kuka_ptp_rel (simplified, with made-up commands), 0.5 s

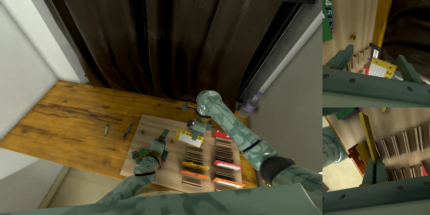R joints 22 20 -31 90 89 -133 17, 370 -185 931, -22 12 -97, 86 -44 -25, 4. L joints -1 7 -51 89 -27 -36 -33, 373 -45 904, 76 -41 -51, 46 -22 86, 97. Torso joints 511. Base. Camera 96 -6 1540, 60 -5 -80, -9 -100 0

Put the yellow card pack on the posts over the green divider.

R: PTP_REL {A1 4.97, A2 -6.25, A3 -1.88, A4 -8.42, A5 0.30, A6 0.13, A7 2.54}
R: GRIP(0.0)
L: PTP_REL {A1 -6.70, A2 -8.16, A3 10.49, A4 -5.46, A5 -39.62, A6 20.55, A7 14.28}
